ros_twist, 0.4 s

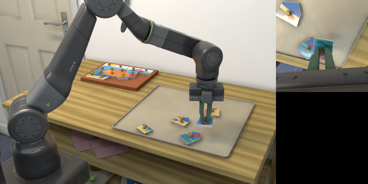R 442 -432 86, 0 0 -100, 42 -91 0, 11. Base. Camera -525 -791 683, 76 49 -44, 52 -85 -5

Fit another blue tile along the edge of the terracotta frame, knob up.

twist: {linear: {x: 0.143, y: 0.188, z: 0.001}, angular: {x: -0.01, y: -0.01, z: -0.64}}
gripper: {position: 0.007}
cmd_vel: {linear: {x: 0.000, y: 0.000}, angular: {z: 0.000}}
